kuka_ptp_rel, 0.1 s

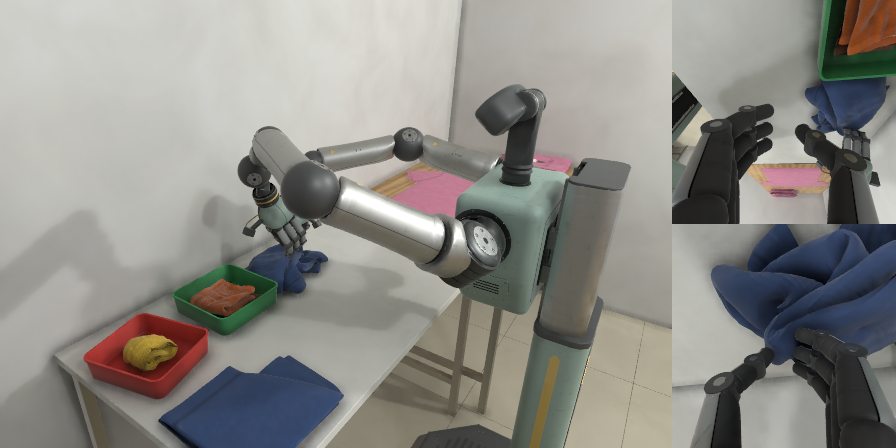R joints 108 -8 -125 49 -65 24 66, 721 0 88, 26 -3 -96, 8 100 0, 22, tips 0 -20 145, 23 22 147, 0 19 147, -23 17 147. L joints 133 46 -122 94 -74 46 -51, 533 241 226, -6 -37 -93, 98 -18 0, 25, tips 0 22 145, 23 -20 146, 0 -21 146, -23 -20 146. Torso joints 618. Base. Camera -181 1050 764, 52 -75 -41, -82 -57 0

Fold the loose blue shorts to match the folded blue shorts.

R: GRIP(12.5)
R: SET_thumb({thumb_x 0.0, thumb_y 1.6, thumb_z 0.0})
R: SET_index({index_x 0.0, index_y -1.7, index_z 0.0})
R: SET_middle({middle_x 0.0, middle_y -1.4, middle_z 0.0})
R: SET_ring({ring_x 0.0, ring_y -1.6, ring_z 0.0})
L: GRIP(24.8)
